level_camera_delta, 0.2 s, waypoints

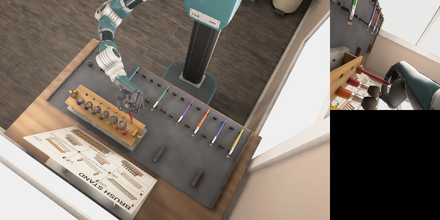R -82 886 340, -12 26 -96, 99 -5 -14, 1, tips 18 34 106, 19 55 108, 6 44 68, -10 41 61, -22 40 55. Base. Camera 1083, 5 92 38, 100 -6 0

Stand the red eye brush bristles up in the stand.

R498499496500500500499t500501499i500497498m500500500r500500500l501499501 B500500500
